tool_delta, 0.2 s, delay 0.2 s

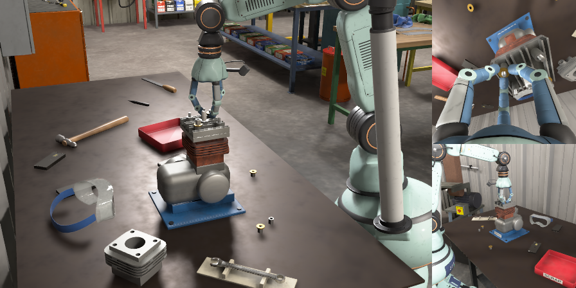R -18 457 1227, -1 100 0, -59 0 -81, 17, tips 0 -17 147, 14 9 146, -14 8 146. Base. Camera 711, 0 41 91, 100 0 0

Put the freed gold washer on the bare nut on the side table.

R501500473500500500485t500504498i495497498m504498498 B500500500
